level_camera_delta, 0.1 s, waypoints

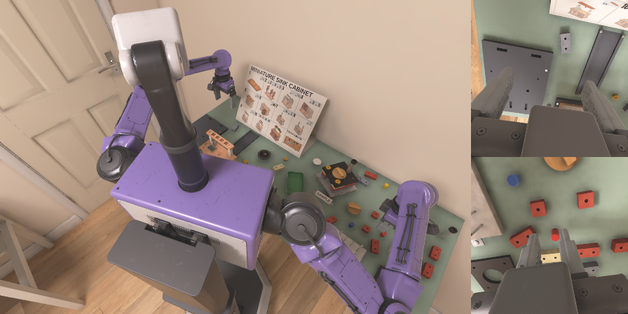R 477 803 322, 0 100 0, 69 0 72, 27. L -85 700 911, 0 100 1, 72 0 -69, 94. Base. Camera 865, -4 78 63, 100 5 0

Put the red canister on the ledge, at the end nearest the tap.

R521529486499501500500 L500500500499500500500 B500500500
